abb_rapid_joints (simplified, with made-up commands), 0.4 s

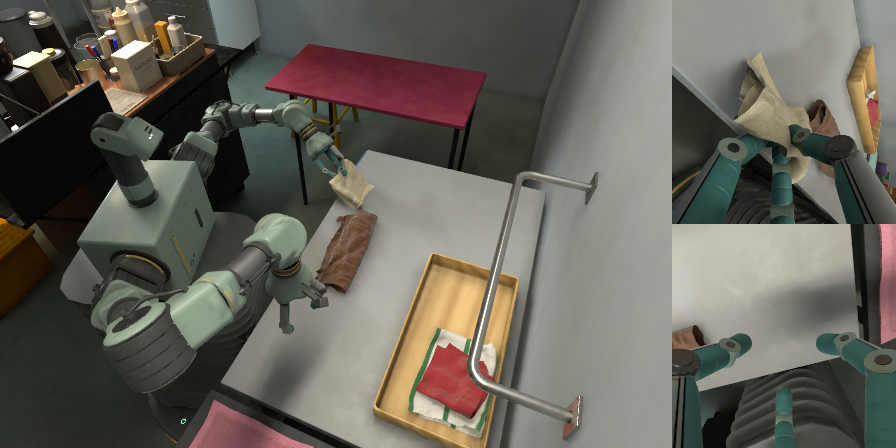R joints 138 37 -120 121 -83 89 19, 378 -171 959, 0 0 -100, -91 -41 0, 69, tips 0 -43 146, 37 21 146, -37 21 147. L joints 145 108 -138 120 -99 62 -27, 427 409 851, 64 -46 -62, 61 -19 77, 1, tips 0 9 148, 6 -5 148, -5 -6 148. Torso joints 209. Base. Camera 547 -664 1769, -9 68 -73, 100 9 -4
T_ROB_R: MoveAbsJ [138.2,37.3,-120.1,121.5,-82.9,89.4,18.9], v10, fine, tool0;
T_ROB_R: g_MoveTo 69.0;
T_ROB_R: Set_thumb [0.0,-42.5,146.4];
T_ROB_R: Set_index [36.8,21.2,146.2];
T_ROB_R: Set_middle [-36.8,21.4,146.6];
T_ROB_L: MoveAbsJ [145.2,108.0,-137.9,120.0,-99.5,62.2,-27.2], v10, fine, tool0;
T_ROB_L: g_MoveTo 0.7;
T_ROB_L: Set_thumb [0.0,9.5,147.9];
T_ROB_L: Set_index [5.6,-5.1,147.5];
T_ROB_L: Set_middle [-5.1,-6.1,147.5];
Set_torso [208.5];
Set_base [0.0,0.0,0.0];

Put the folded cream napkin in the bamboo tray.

T_ROB_R: MoveAbsJ [138.3,37.3,-120.0,121.5,-82.8,89.4,18.9], v10, fine, tool0;
T_ROB_R: g_MoveTo 69.4;
T_ROB_R: Set_thumb [0.0,-42.9,146.4];
T_ROB_R: Set_index [37.1,21.2,146.2];
T_ROB_R: Set_middle [-37.2,21.5,146.6];
T_ROB_L: MoveAbsJ [136.6,97.8,-127.2,119.2,-99.9,65.5,-15.0], v150, fine, tool0;
T_ROB_L: g_MoveTo 9.0;
T_ROB_L: Set_thumb [0.0,-7.6,138.9];
T_ROB_L: Set_index [-13.2,7.7,134.0];
T_ROB_L: Set_middle [12.7,7.4,133.9];
Set_base [0.0,0.1,0.0];
